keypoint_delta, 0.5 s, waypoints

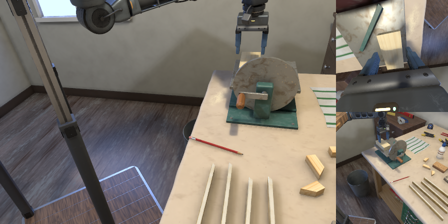R 252 372 873, 0 100 0, -95 0 30, 73. Camera 548, -6 57 82, 99 11 0

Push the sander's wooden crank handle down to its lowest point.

R460436399440500519559501481
